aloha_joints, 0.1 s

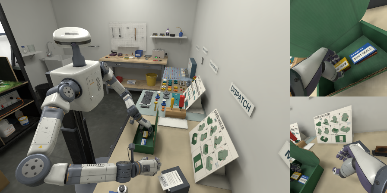R joints 25 63 -47 94 115 -24 4, 542 -245 134, -1 79 -62, 100 1 0, 36, tips 15 21 124, 21 73 125, 4 72 125, -13 73 122, -27 75 109. L joints 25 25 -63 110 1 -82 65, 459 54 33, -1 0 -100, -100 0 1, 31, tips 15 -23 124, 21 -69 125, 4 -69 125, -12 -68 122, -27 -66 110. Torso joints 803. Base. Camera 592 -765 812, -15 87 -47, 98 17 1
[0.438, 0.441, -1.091, 1.912, 0.019, -1.430, 1.142, 0.33, 0.015, -0.023, 0.124, 0.021, -0.069, 0.125, 0.004, -0.069, 0.125, -0.012, -0.068, 0.122, -0.027, -0.066, 0.110, 0.440, 1.097, -0.826, 1.648, 2.012, -0.426, 0.070, 0.38, 0.015, 0.021, 0.124, 0.021, 0.073, 0.125, 0.004, 0.072, 0.125, -0.013, 0.073, 0.122, -0.027, 0.075, 0.109, 0.803, 0.000, 0.000, 0.000]

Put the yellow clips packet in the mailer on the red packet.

[0.442, 0.446, -1.099, 1.907, 0.018, -1.422, 1.150, 0.17, 0.016, -0.035, 0.122, 0.021, -0.063, 0.124, 0.004, -0.066, 0.124, -0.012, -0.066, 0.122, -0.027, -0.066, 0.110, 0.440, 1.097, -0.826, 1.648, 2.012, -0.426, 0.070, 0.38, 0.015, 0.021, 0.124, 0.021, 0.073, 0.125, 0.004, 0.073, 0.125, -0.013, 0.072, 0.121, -0.027, 0.075, 0.109, 0.803, 0.000, 0.000, 0.000]
